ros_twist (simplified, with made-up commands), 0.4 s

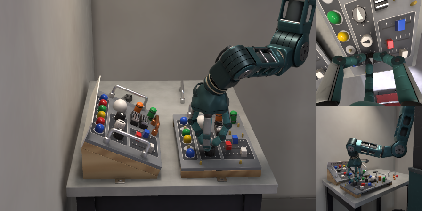R 248 294 921, 0 0 -100, -94 33 0, 22, tips 0 -18 150, 17 10 152, -18 10 152. Base. Camera -83 1463 1546, 34 -85 -40, -93 -38 1

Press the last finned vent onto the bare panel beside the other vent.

twist: {linear: {x: 0.167, y: -0.133, z: 0.059}, angular: {x: 0.00, y: -0.06, z: -0.48}}
gripper: {position: 0.048}
thumb: {thumb_x: 0.000, thumb_y: -0.041, thumb_z: 0.005}
index: {index_x: 0.033, index_y: 0.020, index_z: 0.003}
middle: {middle_x: -0.035, middle_y: 0.022, middle_z: 0.003}
cmd_vel: {linear: {x: 0.000, y: 0.000}, angular: {z: 0.000}}
